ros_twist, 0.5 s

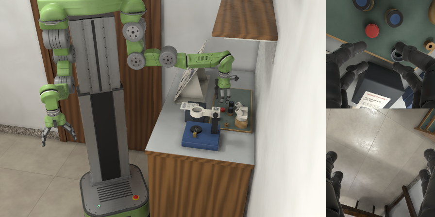R 372 -267 124, 0 0 -100, 0 100 0, 126, tips 18 -74 147, 18 74 147, -18 74 147, -18 -74 147. L 260 649 111, 0 0 -100, 100 -8 0, 41, tips 19 29 147, 18 -29 146, -18 -29 147, -18 29 147. Base. Camera 1801 -172 1155, -80 24 -54, 30 95 -1

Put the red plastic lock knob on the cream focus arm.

right_twist: {linear: {x: 0.000, y: 0.000, z: 0.000}, angular: {x: 0.00, y: 0.00, z: 0.00}}
right_gripper: {position: 0.126}
right_thumb: {thumb_x: 0.000, thumb_y: 0.000, thumb_z: 0.000}
right_index: {index_x: 0.000, index_y: 0.000, index_z: 0.000}
right_middle: {middle_x: 0.000, middle_y: 0.000, middle_z: 0.000}
right_ring: {ring_x: 0.000, ring_y: 0.000, ring_z: 0.000}
left_twist: {linear: {x: -0.048, y: 0.008, z: -0.077}, angular: {x: 0.01, y: 0.00, z: -0.61}}
left_gripper: {position: 0.041}
left_thumb: {thumb_x: 0.000, thumb_y: 0.000, thumb_z: 0.000}
left_index: {index_x: 0.000, index_y: 0.000, index_z: 0.000}
left_middle: {middle_x: 0.000, middle_y: 0.000, middle_z: 0.000}
left_ring: {ring_x: 0.000, ring_y: 0.000, ring_z: 0.000}
cmd_vel: {linear: {x: 0.000, y: 0.000}, angular: {z: 0.000}}
